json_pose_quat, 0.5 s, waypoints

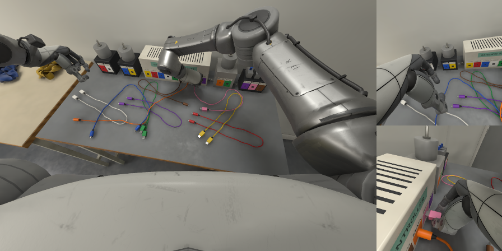R 675 -41 867, 43 -10 -90, -24 -97 0, 5, tips 16 34 134, 18 61 135, 7 49 68, -12 47 60. L 529 397 1047, 9 -33 -94, -96 -26 0, 13, tips 16 -30 122, 18 -72 123, 7 -47 80, -11 -43 71. Base. Head 0 62. Camera 119 3 1391, 47 0 -88, 0 -100 0
{"right": {"position": [0.675, -0.041, 0.867], "rotation": [0.027, 0.968, -0.116, 0.223], "gripper": 0.005, "thumb": [0.016, 0.034, 0.134], "index": [0.018, 0.061, 0.135], "middle": [0.007, 0.049, 0.068], "ring": [-0.012, 0.047, 0.060]}, "left": {"position": [0.529, 0.397, 1.047], "rotation": [0.106, 0.782, -0.598, 0.138], "gripper": 0.013, "thumb": [0.016, -0.030, 0.122], "index": [0.018, -0.072, 0.123], "middle": [0.007, -0.047, 0.080], "ring": [-0.011, -0.043, 0.071]}, "base": [0.000, 0.000, 0.000], "head": [-0.001, 1.081]}

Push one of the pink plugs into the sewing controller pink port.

{"right": {"position": [0.691, -0.043, 0.867], "gripper": 0.000, "thumb": [0.017, 0.079, 0.110], "index": [0.026, 0.018, 0.106], "middle": [0.007, 0.048, 0.068]}, "left": {"position": [0.530, 0.397, 1.047], "gripper": 0.014, "index": [0.017, -0.072, 0.123]}, "base": [0.000, 0.000, 0.001]}
